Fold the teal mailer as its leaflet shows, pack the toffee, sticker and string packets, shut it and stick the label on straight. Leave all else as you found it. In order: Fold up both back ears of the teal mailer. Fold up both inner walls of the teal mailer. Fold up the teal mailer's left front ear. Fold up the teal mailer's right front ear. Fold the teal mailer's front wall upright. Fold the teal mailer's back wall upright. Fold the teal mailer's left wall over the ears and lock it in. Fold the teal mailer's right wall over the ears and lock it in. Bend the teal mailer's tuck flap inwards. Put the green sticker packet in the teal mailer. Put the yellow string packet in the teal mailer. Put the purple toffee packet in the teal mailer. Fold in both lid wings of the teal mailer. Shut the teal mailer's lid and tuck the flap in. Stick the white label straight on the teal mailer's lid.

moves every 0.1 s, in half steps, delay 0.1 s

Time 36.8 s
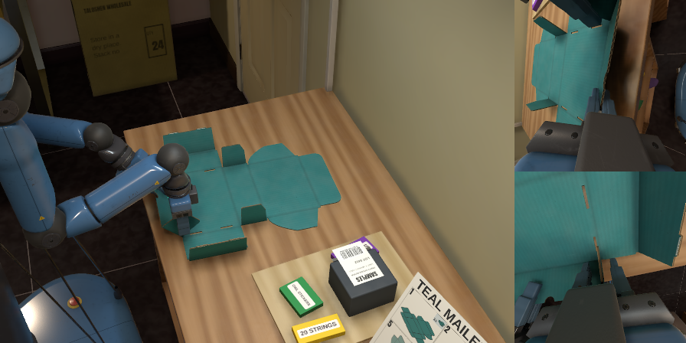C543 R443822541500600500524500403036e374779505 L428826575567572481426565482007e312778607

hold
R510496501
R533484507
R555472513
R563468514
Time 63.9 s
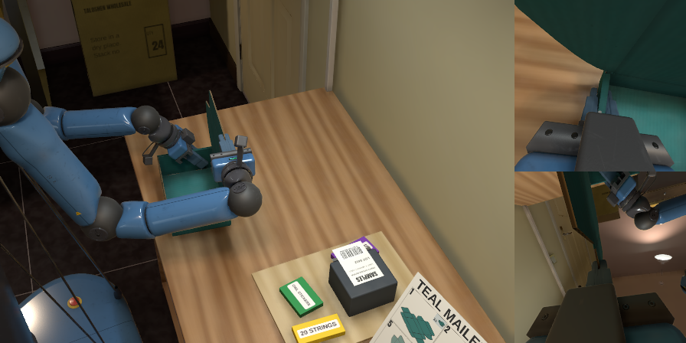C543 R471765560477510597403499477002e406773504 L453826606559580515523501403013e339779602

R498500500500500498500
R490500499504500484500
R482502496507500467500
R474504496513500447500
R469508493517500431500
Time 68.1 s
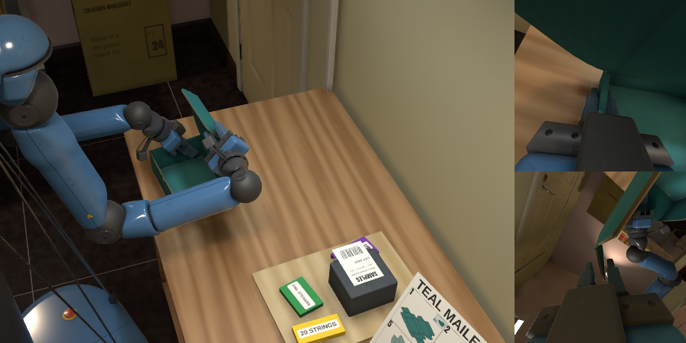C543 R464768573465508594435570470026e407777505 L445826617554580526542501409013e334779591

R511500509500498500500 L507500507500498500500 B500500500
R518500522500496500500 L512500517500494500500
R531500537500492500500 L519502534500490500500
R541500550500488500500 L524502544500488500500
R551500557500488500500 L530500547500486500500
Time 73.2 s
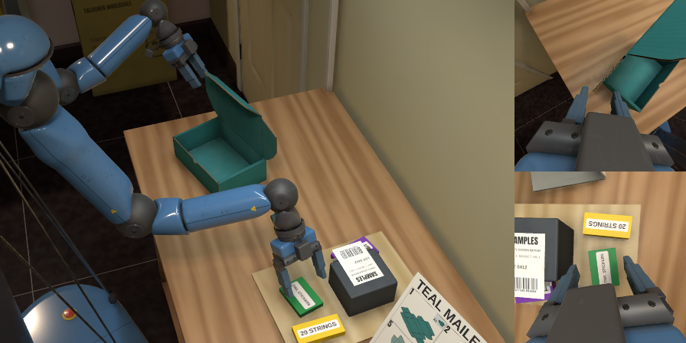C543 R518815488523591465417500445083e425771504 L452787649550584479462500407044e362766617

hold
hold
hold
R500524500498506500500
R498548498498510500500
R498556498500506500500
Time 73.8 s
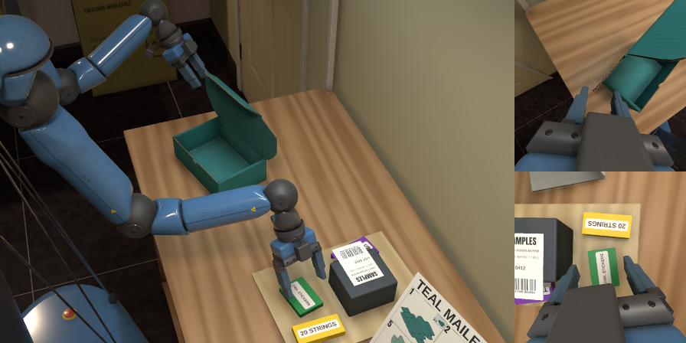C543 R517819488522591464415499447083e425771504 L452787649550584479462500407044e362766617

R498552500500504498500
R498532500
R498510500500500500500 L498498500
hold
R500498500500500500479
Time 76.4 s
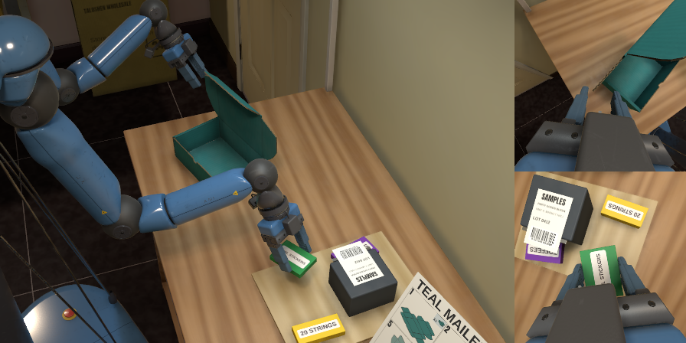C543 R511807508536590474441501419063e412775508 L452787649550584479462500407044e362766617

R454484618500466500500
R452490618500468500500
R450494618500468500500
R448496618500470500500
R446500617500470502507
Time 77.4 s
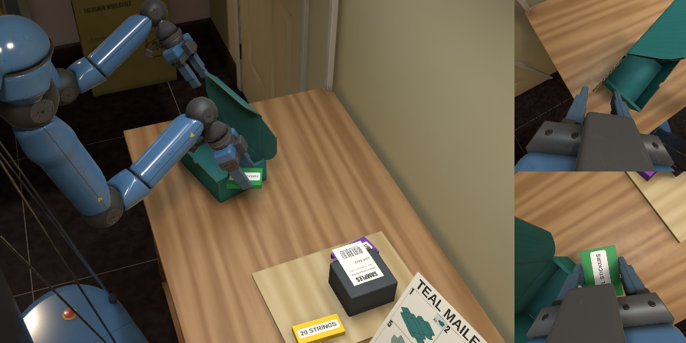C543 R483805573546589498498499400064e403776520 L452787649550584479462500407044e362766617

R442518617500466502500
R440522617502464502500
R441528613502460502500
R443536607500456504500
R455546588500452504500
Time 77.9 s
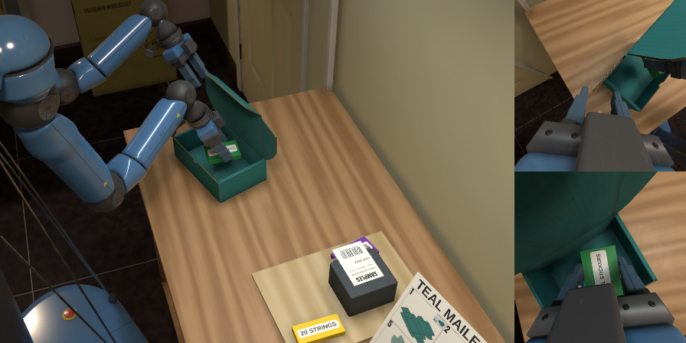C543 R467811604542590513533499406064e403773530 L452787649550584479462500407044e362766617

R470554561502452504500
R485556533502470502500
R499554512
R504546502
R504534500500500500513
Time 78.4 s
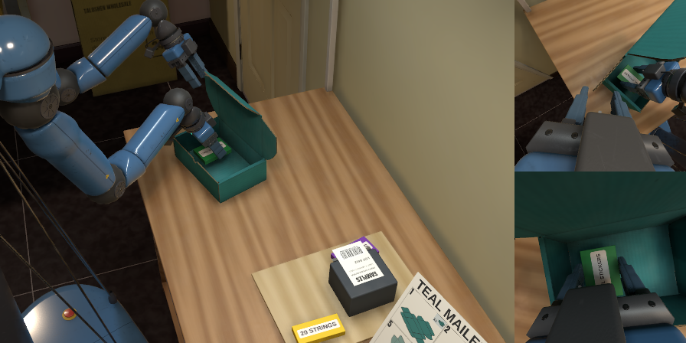C543 R461826616535591524557499418064e403772532 L452787649550584479462500407044e362766617

R502518500
hold
hold
hold
hold
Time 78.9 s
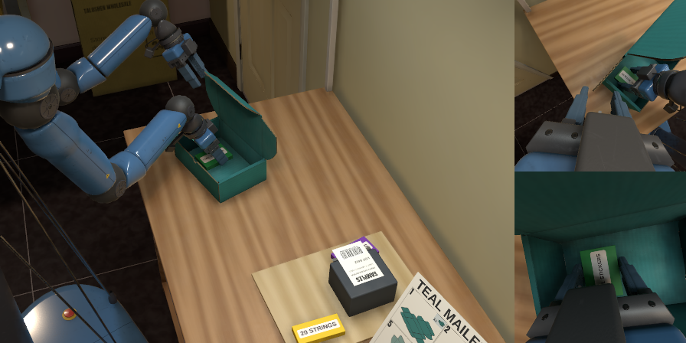C543 R462829616535591524558499418077e403772532 L452787649550584479462500407044e362766617

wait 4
R500498498
hold
hold
hold
R495462493
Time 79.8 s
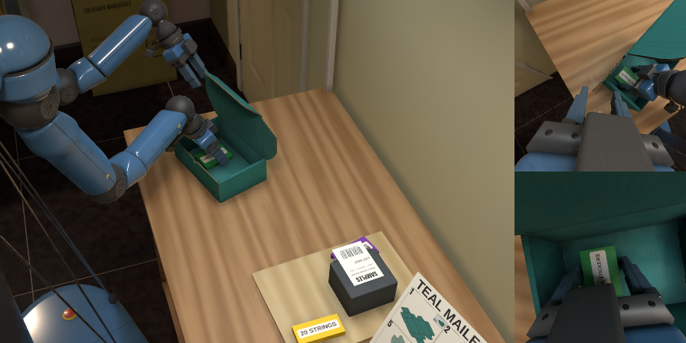C543 R462829616535591524558499418077e403772532 L452787649550584479462500407044e362766617

R494424483500502500500
R511422451498506498500
R530436415496508496500
R542452394496508496500
R549464388498508498491
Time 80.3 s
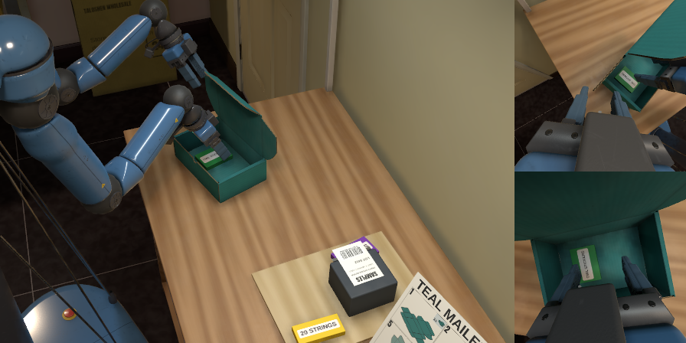C543 R467811600538590521553497415077e401776523 L452787649551584479462500407044e362766617

R549474388498506498500
R549478386498506498500
R551480386498506498500
R551482386498506498500
R551484386498506500500
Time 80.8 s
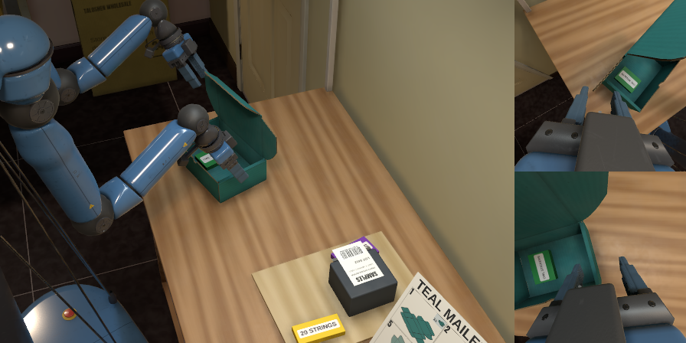C543 R481805568541590518549496413068e398778510 L452787649550584479462500407044e362766617

R549488386500506500500
R551488388
R551490386498504498500
R551492386498506498500
R551496388498506500500
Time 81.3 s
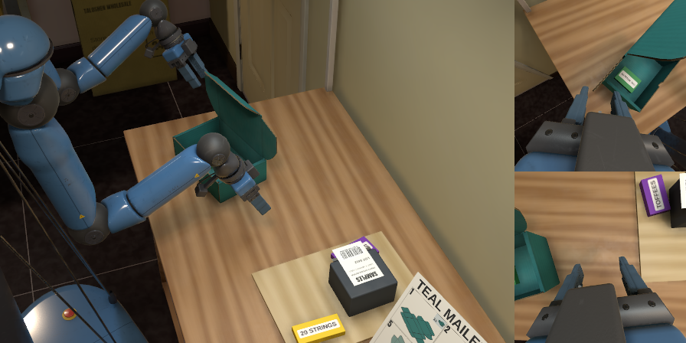C543 R494802537542589517545496411068e399778505 L452787649550584479462500407044e362766617

R551498388500506500500
R551498388500506500500
R551500386500506500500
R551502388500506500500
R551504388498506500500
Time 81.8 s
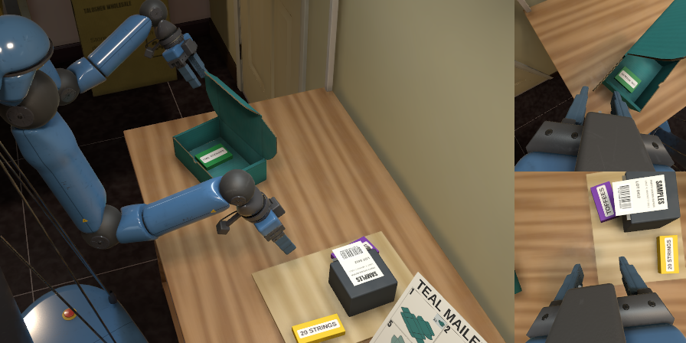C543 R509802506542589516541497409068e409776500 L452787649550584479462500407044e362766617

R551506388498506502500
R551512390500506502500
R551518390502508502500
R549528392502512502500
R543538404502512502500
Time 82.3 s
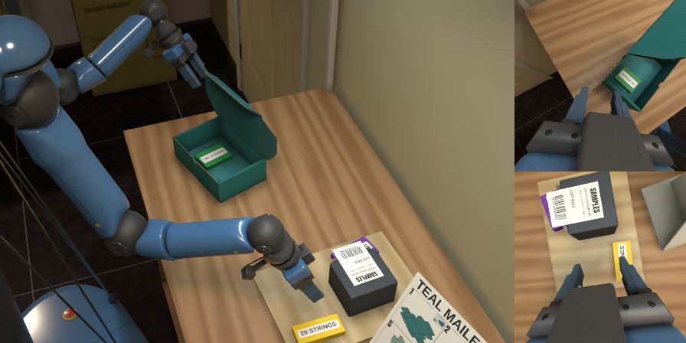C543 R523807475541590514534499406068e424770490 L452787649550584479462500407044e362766617

R526542440502508502500
R508540479500506502500
R500524500
hold
hold
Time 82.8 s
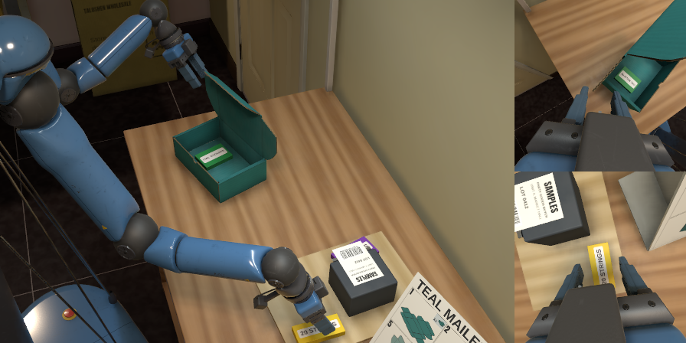C543 R526815467540591512530500405068e427768487 L452787649550584479462500407044e362766617

hold
R502516502
R504534504
R503540506
R502538504
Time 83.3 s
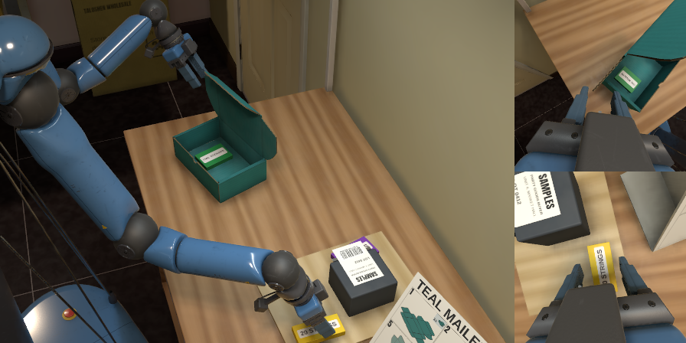C543 R527821468540591512530500404068e428768487 L452787649550584479462500407044e362766617

R500538502
R500536500
R500520500
hold
R498500500
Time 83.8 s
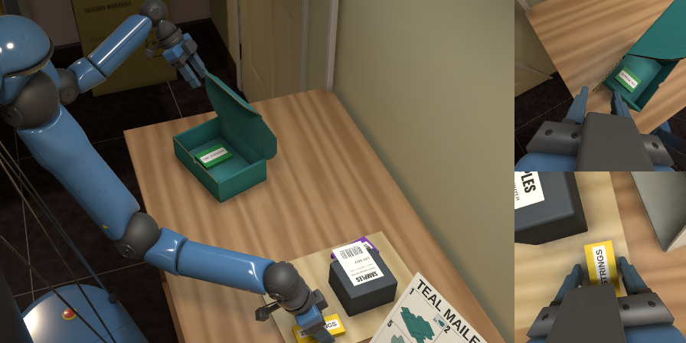C543 R527828468540591512530500404068e428768487 L452787649550584479462500407044e362766617

R498500500500500500479
hold
hold
hold
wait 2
R500488500500500500496
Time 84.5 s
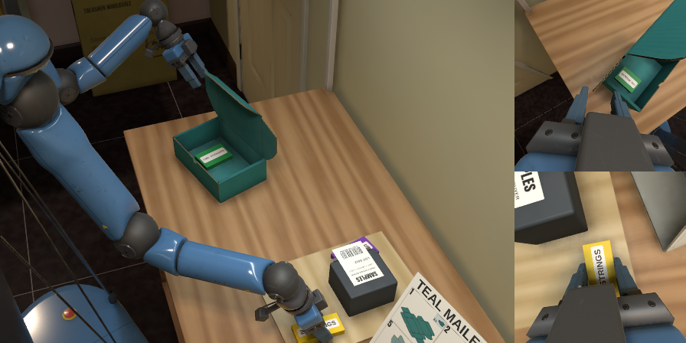C543 R527828468540591512530500404049e428768487 L452787649550584479462500407044e362766617

R500470500
R500458500
R500454500
R500464500
R500484500
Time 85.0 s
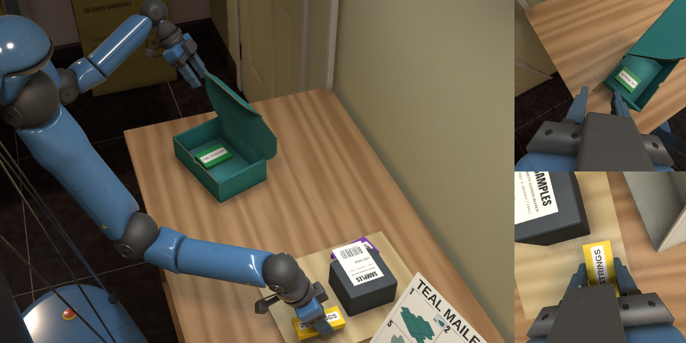C543 R527819468540591512530500404049e427768487 L452787649550584479462500407044e362766617

hold
hold
hold
R484470537500494498500
R469442575498490498500
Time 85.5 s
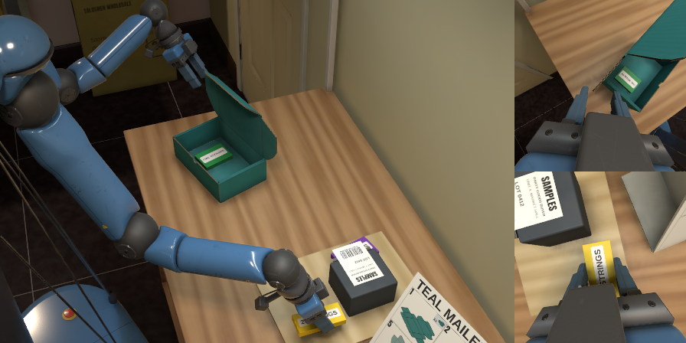C543 R526815471541590513531500405049e426769489 L452787649550584479462500407044e362766617

R458446598498490498500
R453460610498492498500
R451470616498492500500
R451476616500492500500
R451480616502494500500
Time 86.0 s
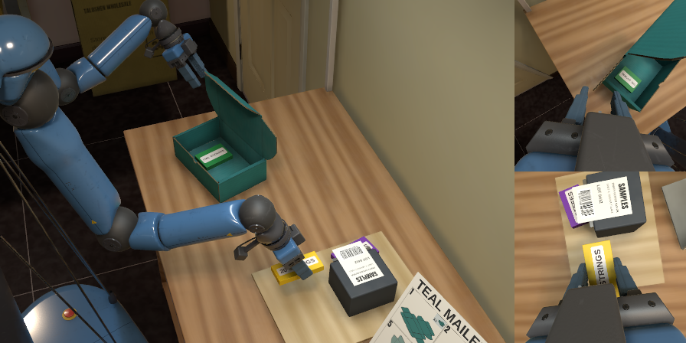C543 R513804501541590514539497408049e413775499 L452787649550584479462500407044e362766617

R451482616502494500500
R450486618500494500500
R448488618500494500500
R448492618500494500500
R450494618502494500500
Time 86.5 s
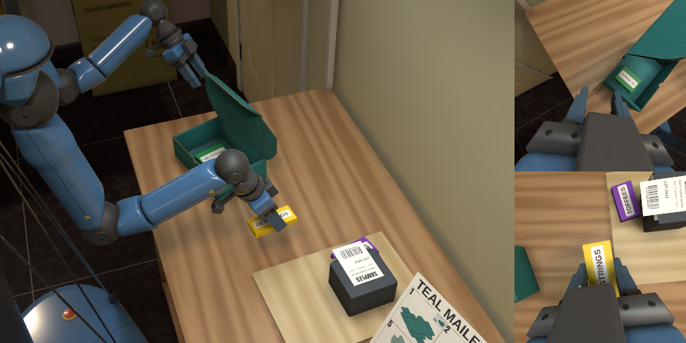C543 R499801533541590516543496410049e404778506 L452787649550584479462500407044e362766617

R451498616502494500500
R451500616500494500500
R450506618500494500500
R450510618502494500500
R453514616502492502500
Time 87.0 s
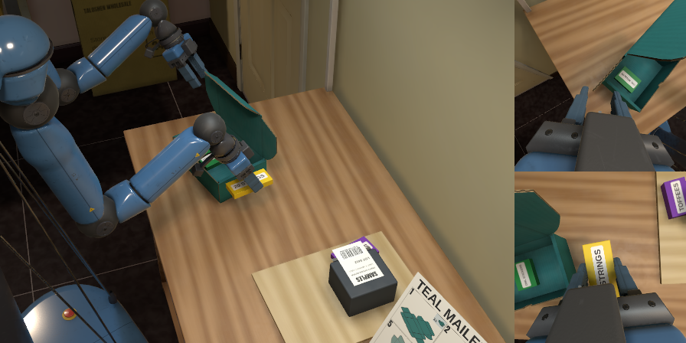C543 R486802566540590518548496412049e401777512 L452787649550584479462500407044e362766617

R453522614502492502500
R453532612502492502500
R456544606502490502500
R465562589504488502500
R475578568504488504500
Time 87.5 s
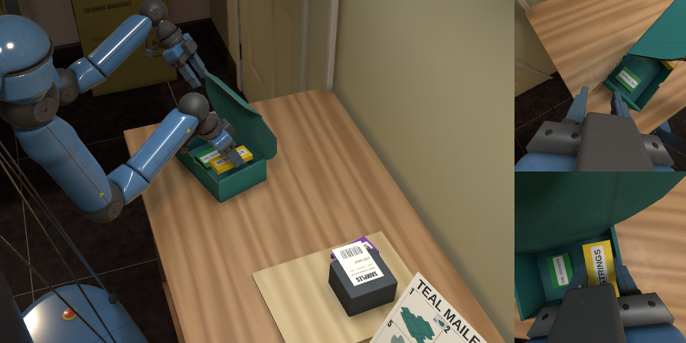C543 R474813595537590522555498417049e403776521 L452787649550584479462500407044e362766617

R490572537
R501558512
R506544501502500500500
R504532498502500500513
R502518498
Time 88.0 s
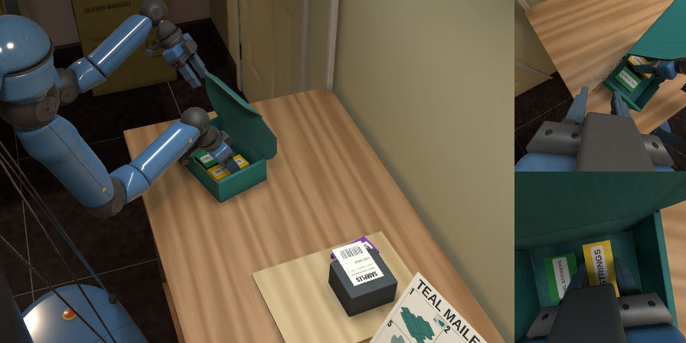C543 R473828600535591524557500418049e403775523 L452787649550584479462500407044e362766617

hold
hold
hold
hold
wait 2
R494460497500502500500
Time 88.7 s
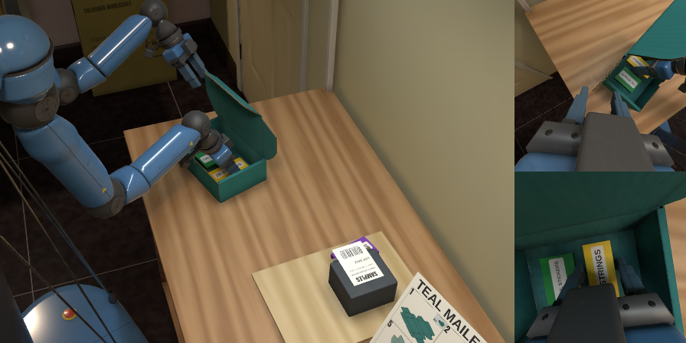C543 R473829600535591524557500418062e403775523 L452787649550584479462500407044e362766617

R493420489500508496500
R511404471501526486500
R537404451500544480460
R561428432502544480460
R581458415502536484460
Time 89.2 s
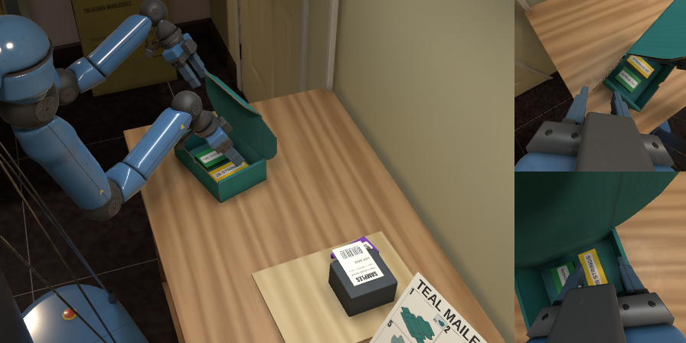C543 R480806590551585514534496406062e402776521 L452787649551584479462500407044e362766617

R587482406501528488500
R587490406501524488500
R587498406501520490500
R585504408501518492500
R585506408501518492500
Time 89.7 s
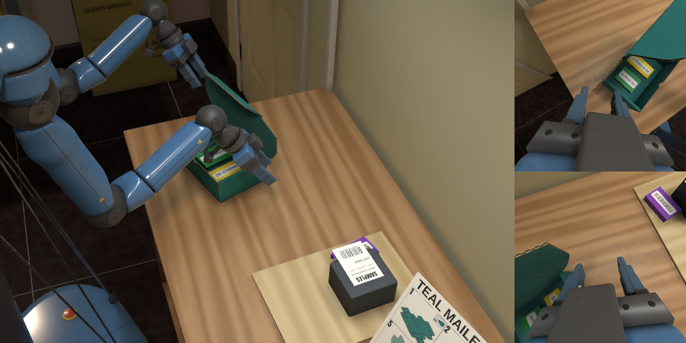C543 R504804564560580503512495401048e406776516 L452787649550584479462500407044e362766617

R585510408501518492460
R587514410503518492467
R587516410503518492500
R587518410501518492500
R587524412501520492500
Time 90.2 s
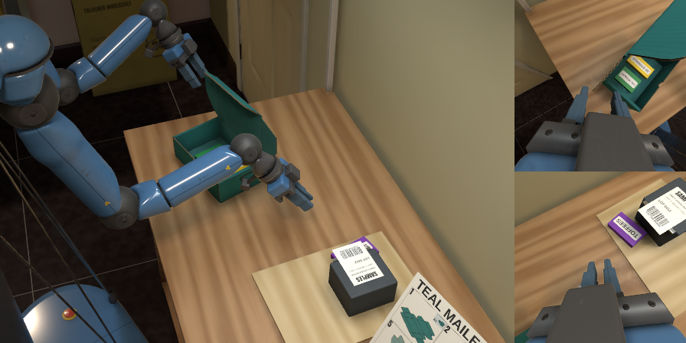C543 R528808539565575494494497400002e416774513 L452787649550584479462500407044e362766617

R586530416503524490500
R584534424503526490500
R563532450503520492500
R538528478502510496500
R517516494500504498500
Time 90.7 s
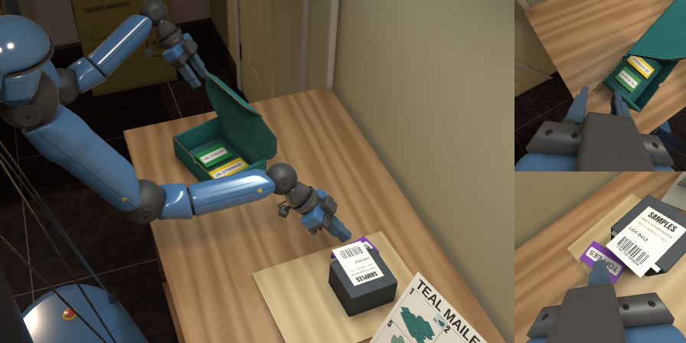C543 R547817523568571483476500403000e430768513 L452787649550584479462500407044e362766617

hold
hold
hold
R508512503
R518524506
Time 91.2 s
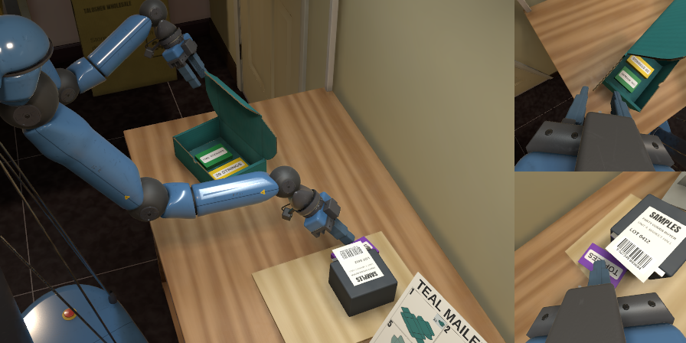C543 R548818523568571483475500403000e431767513 L452787649550584479462500407044e362766617

R522526506
R518524506
R510518503
R500512500
R490506499
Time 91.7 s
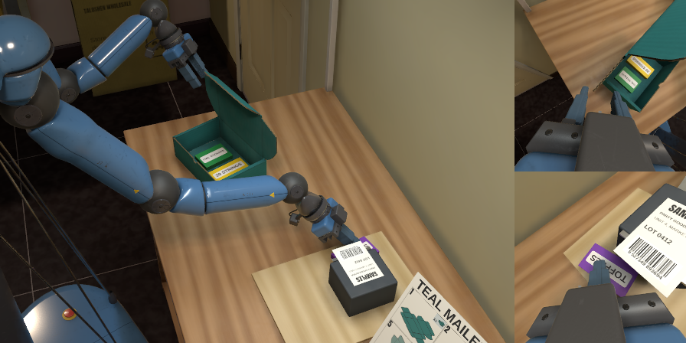C543 R552824524569570482475500403000e436763515 L452787649550584479462500407044e362766617

R478506498
R462506496
R450506495
R444506493
R442506492
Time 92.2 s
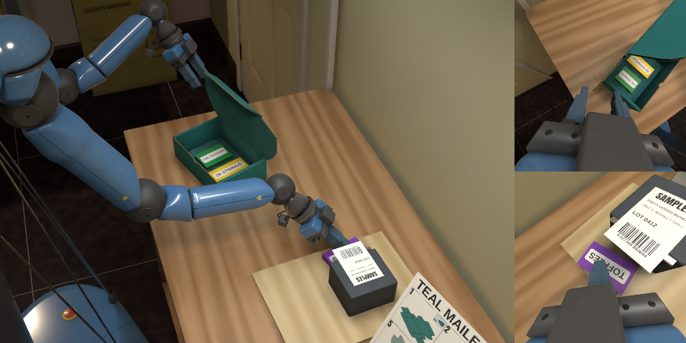C543 R542824523569570483475500403000e425770512 L452787649550584479462500407044e362766617

R444506495
R446506495
R444506495
R446504495
R466498497
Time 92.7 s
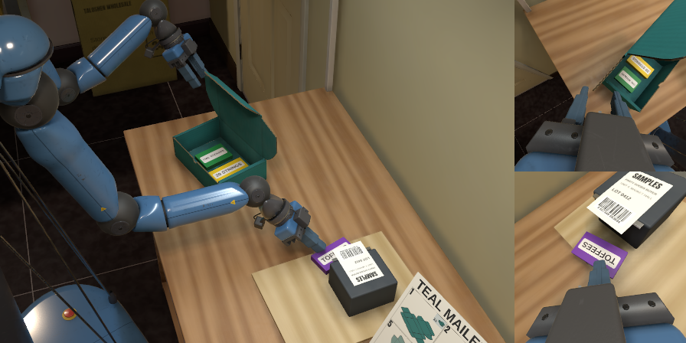C543 R527824522569570483475500403000e411776509 L452787649550584479462500407044e362766617

R488488499500496504540
R498472498499482510540
R494464495496466516540
R489468487496448522540
R486478477495438528540
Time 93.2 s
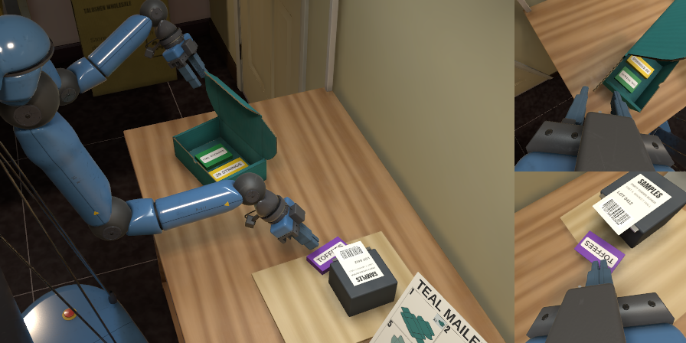C543 R525817520562578498500497400017e410776506 L452787649550584479462500407044e362766617

R484484474495434530540
R484490476495436528540
R487504485496448524532
R492514495496464516500
R496510500499480508500
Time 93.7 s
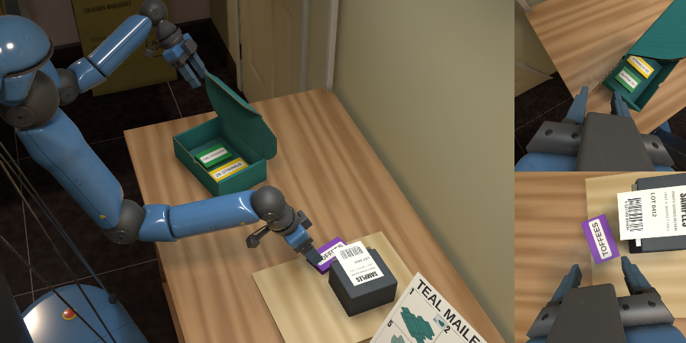C543 R521817515538590522551499414078e420773502 L452787649550584479462500407044e362766617

hold
hold
R498500500
hold
hold
R500502500
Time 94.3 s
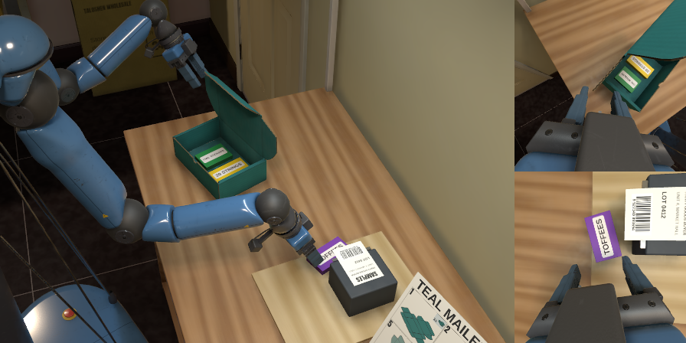C543 R521817515536591523553500415078e420773502 L452787649550584479462500407044e362766617

hold
hold
hold
R485486529500502496460
R475474556503502492460
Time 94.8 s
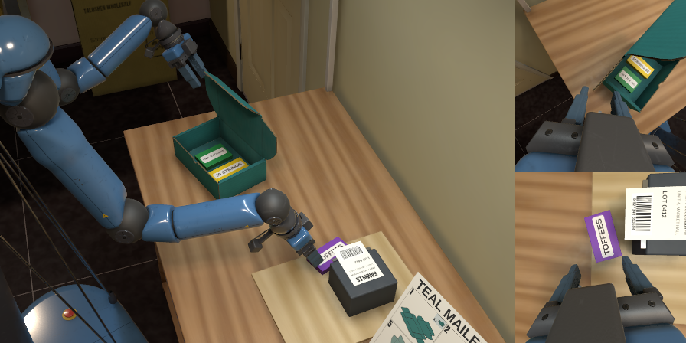C543 R520816518537590523552500415078e418773502 L452787649550584479462500407044e362766617

R481472569503500492460
R498478564503498494500
R531496531502498498460
R561514496500496502460
R569522472500494504460
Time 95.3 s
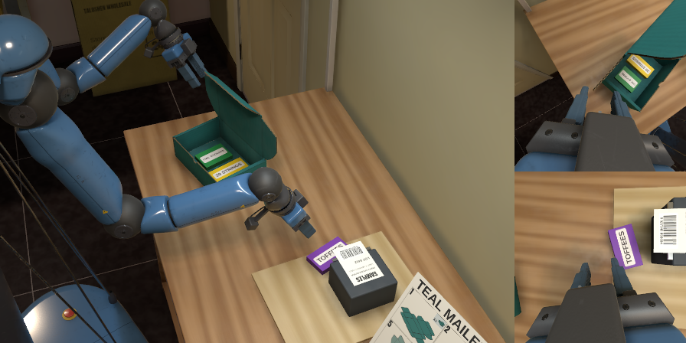C543 R524813529540588524554499416038e422772506 L452787649551584479462500407044e362766617

R564524464498494504500
R551520467497494506500
R535514475497494506500
R517506486498496504500
hold
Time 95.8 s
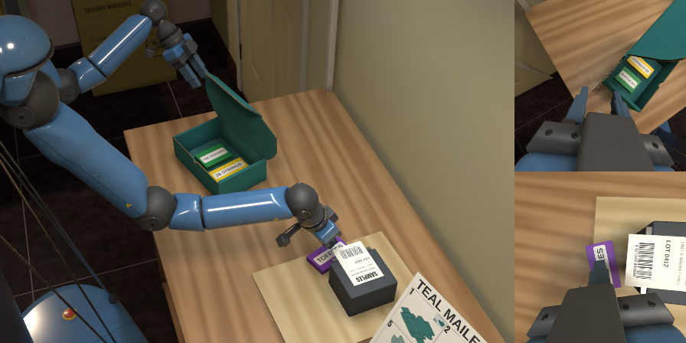C543 R536818521534591525558500419000e437764504 L452787649550584479462500407044e362766617

hold
hold
R508520505
R515540510
R511534507
R502518502
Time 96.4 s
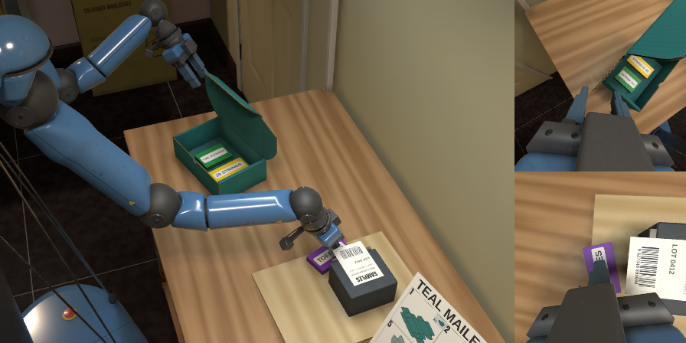C543 R538824523534591525558500419000e439762504 L452787649550584479462500407044e362766617

R492506499
R480506498
R470506495
R464506495
R460506494
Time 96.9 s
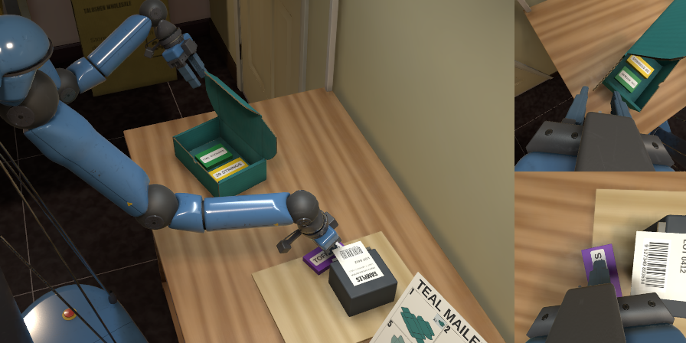C543 R535825522535591525558500419000e433766504 L452787649550584479462500407044e362766617

R462504494
R474498498
R488488499498500500540
R486464503495502489540
R471444505492504481540
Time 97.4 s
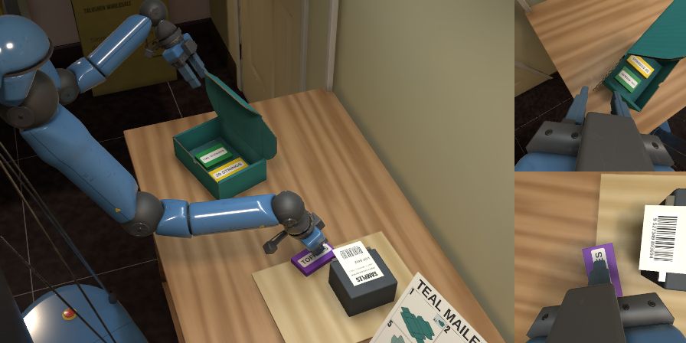C543 R528822521536590524558498419000e425771504 L452787649550584479462500407044e362766617

R451442505492504481540
R444452501493502487540
R468480483498498500540
R501508464505494511539
R519528468508492519500
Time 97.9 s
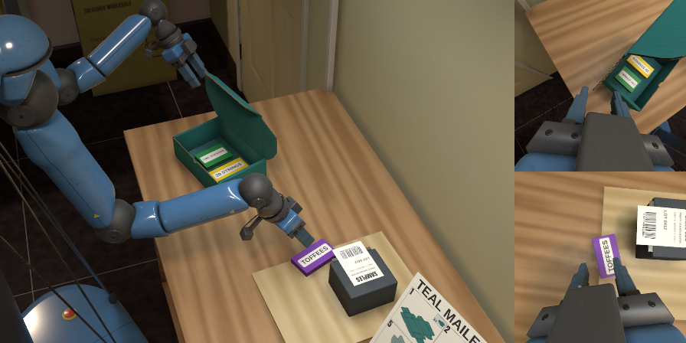C543 R518812520544588519557489418061e415775503 L452787649551584479462500407044e362766617

R520532482508492519500
R509518493505496513500
hold
R496496500500500500500
R498498500
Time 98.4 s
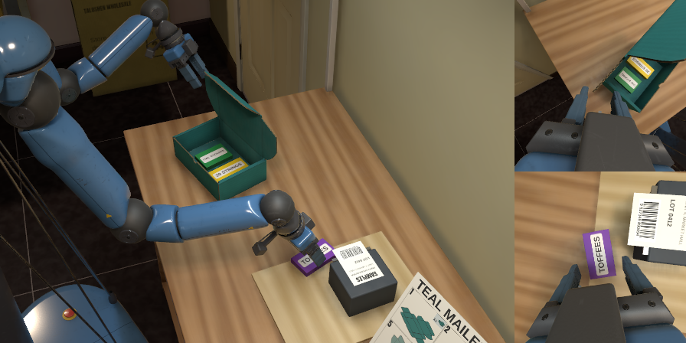C543 R521817516533591525561500421078e422772501 L452787649550584479462500407044e362766617

R502504500
R502522502
R502540504
R500548502
R498544500
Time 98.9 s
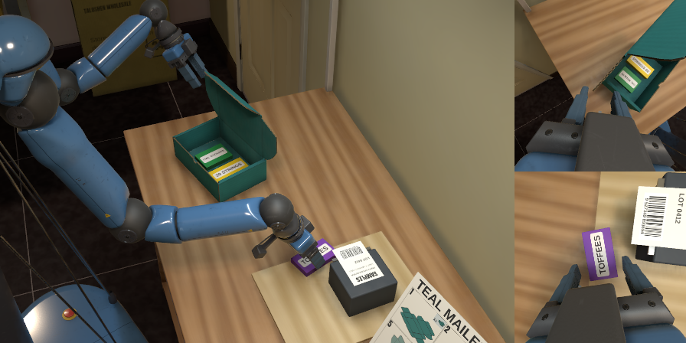C543 R521823516533591525561500421078e422772502 L452787649550584479462500407044e362766617

R498526500
hold
hold
R500498500500500500478
hold
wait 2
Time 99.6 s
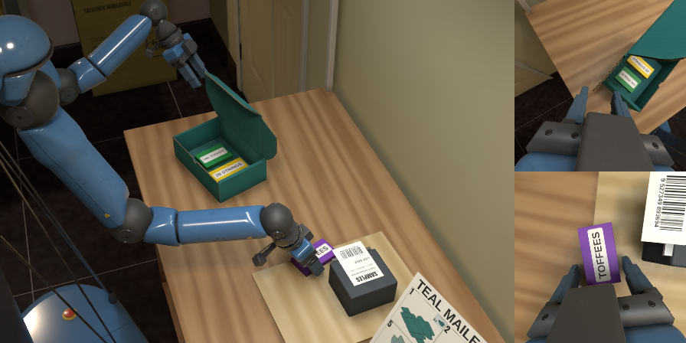C543 R521828517533591525561500421078e422772502 L452787649550584479462500407044e362766617

hold
hold
R500496500
R500480500
R500462500500500500496
